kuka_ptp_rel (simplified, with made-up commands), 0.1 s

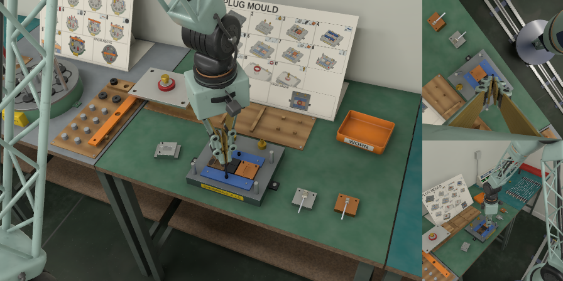R joints 12 23 131 0 26 -57, 558 -115 905, 0 0 -100, -70 71 0, 3. Torso joints 34. Base. Camera -55 -458 1672, 60 36 -72, 44 -90 -9

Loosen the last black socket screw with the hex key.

PTP_REL {A1 0.06, A2 -0.07, A3 0.11, A4 0.30, A5 -0.07, A6 -9.14}
GRIP(0.0)
